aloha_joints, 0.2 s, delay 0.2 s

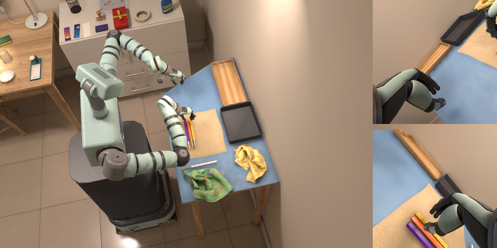R joints 73 10 -69 99 75 -131 138, 425 96 61, 1 -4 -100, 100 -1 1, 21, tips 12 22 105, 18 56 105, 3 56 105. L joints 29 90 -30 135 72 -73 84, 420 311 106, 0 0 -100, -100 1 0, 19, tips 12 -23 104, 17 -55 106, 3 -55 105. Torso joints 246. Base. Camera 356 -901 1616, 3 53 -85, 98 -20 -9
[0.498, 1.572, -0.517, 2.355, 1.248, -1.282, 1.463, 0.24, 0.012, -0.023, 0.104, 0.017, -0.055, 0.106, 0.003, -0.055, 0.105, 1.270, 0.170, -1.202, 1.733, 1.312, -2.293, 2.407, 0.26, 0.012, 0.022, 0.105, 0.018, 0.056, 0.105, 0.003, 0.056, 0.105, 0.246, 0.000, 0.000, 0.000]

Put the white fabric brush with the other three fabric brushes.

[0.516, 1.495, -0.596, 2.293, 1.213, -1.291, 1.434, 0.24, 0.013, -0.023, 0.104, 0.017, -0.055, 0.106, 0.003, -0.055, 0.105, 1.118, 0.115, -1.127, 1.671, 1.160, -2.267, 2.258, 0.27, 0.013, 0.022, 0.105, 0.018, 0.056, 0.105, 0.003, 0.056, 0.105, 0.287, 0.000, 0.000, 0.000]
